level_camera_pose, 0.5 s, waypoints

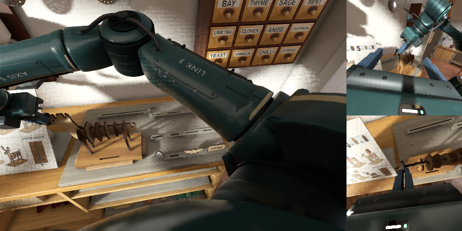R -378 300 296, -7 88 47, 99 -1 17, 5. L -490 262 173, 69 -10 72, 72 -1 -69, 110. Base. Head -40 44. Camera 541, 0 69 72, 100 0 0
R406575324493588547599499517005 L378565293569490572572499431110 B500500500 E500500

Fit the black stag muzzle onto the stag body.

R406577324493588547599499517020
